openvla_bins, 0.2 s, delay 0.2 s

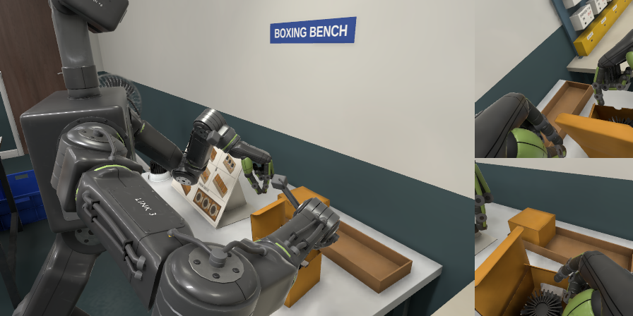R 125 194 751, -39 62 68, 73 -24 64, 47, tips 15 4 125, 15 90 125, 6 43 74, -10 40 66, -21 39 59. L 65 82 849, 19 96 19, -98 18 9, 0, tips 15 -40 125, 17 -52 125, 7 -43 74, -10 -40 66, -21 -39 59. Base. Camera 613, -3 -93 -36

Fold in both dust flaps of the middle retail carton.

134 129 133 141 133 117 124 128 128 128 128 128 128 128 128 128 128 128 128 128 128 128 128 129 128 128 128 128 0 127 134 130 126 123 130 128 128 127 128 128 127 128 128 128 128 128 128
